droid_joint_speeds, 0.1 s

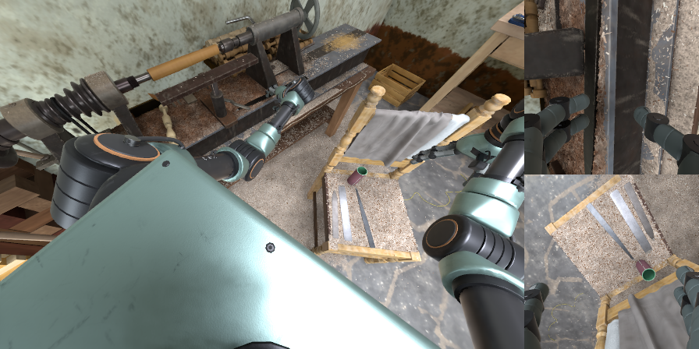R joints 57 0 59 0 -116 -90, 656 -238 899, 0 0 -100, 0 100 0, 126, tips 0 -75 146, 12 74 147, -12 74 147. L joints 39 2 63 -42 -81 69, 682 416 822, 30 68 -67, -19 -64 -74, 45, tips 0 32 146, 12 -31 146, -12 -31 147. Torso joints 625. Camera 108 40 1368, 38 29 -88, 60 -80 0

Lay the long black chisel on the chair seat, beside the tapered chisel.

[0.00, 0.00, 0.00, 0.00, 0.00, 0.00, 0.00, 0.000, 0.000, 0.000, 0.000, 0.000, 0.000, 0.000, 0.000, 0.000, 0.12, -0.04, -0.24, -0.12, 0.03, 0.14, 0.64, 0.000, 0.000, 0.000, 0.000, 0.000, 0.000, 0.000, 0.000, 0.000, 0.000]
